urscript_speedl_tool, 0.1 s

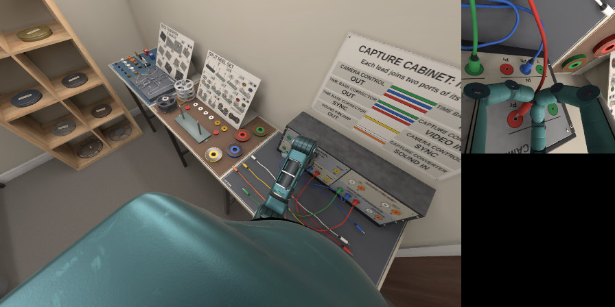R 279 633 424, 2 72 70, -60 -55 58, 4, tips 0 -15 137, 5 3 136, -10 5 135. Base. Camera 1614, 0 84 55, 100 0 0

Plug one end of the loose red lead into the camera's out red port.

speedl(in_tool([-0.016, 0.001, 0.002, 0.00, 0.00, 0.00]), a=5)
rq_move(255)
set_thumb([0.000, 0.000, 0.000])
set_index([0.000, 0.000, 0.000])
set_middle([0.000, 0.000, 0.000])
set_base([0.000, 0.000, 0.00])
